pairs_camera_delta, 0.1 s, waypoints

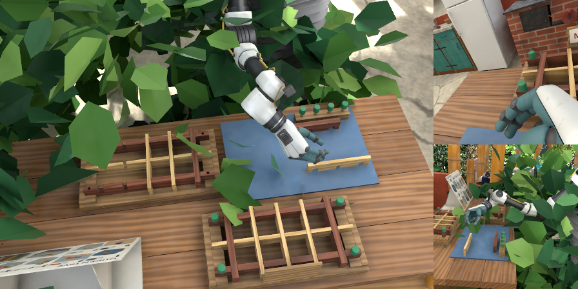R 296 9 1236, 84 20 51, 13 83 -54, 19, tips 15 30 125, 23 63 125, 6 64 125, -10 40 66, -22 39 59. Base. Camera 1172, -4 -54 -84

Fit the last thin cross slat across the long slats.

position x=+2 y=+1 z=+2 rotation rx=-0.2 ry=-1.1 rz=+0.5 grip=+1 thumb thumb_x=+0 thumb_y=+0 thumb_z=-1 index index_x=+0 index_y=+0 index_z=+1 middle middle_x=+0 middle_y=+0 middle_z=+0 little little_x=+0 little_y=+0 little_z=-1 | base forward=+0 left=+0 turn_left=+0.0
